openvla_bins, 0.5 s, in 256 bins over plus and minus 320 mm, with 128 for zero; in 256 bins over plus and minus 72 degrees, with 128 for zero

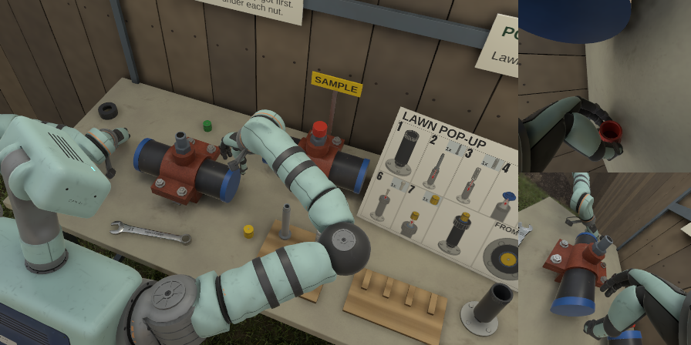R -58 -24 1134, 0 63 77, -59 -62 51, 50, tips 12 8 104, 20 71 105, 6 71 105. L -420 -86 1364, -51 15 85, -65 59 -49, 31, tips 13 -15 105, 20 -58 105, 5 -59 105. Base. Camera 1018, -1 -63 -77

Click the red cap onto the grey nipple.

128 128 128 128 128 128 159 128 128 128 128 128 128 128 128 128 128 128 128 128 128 128 167 128 132 128 128 122 128 128 123 128 128 128 128
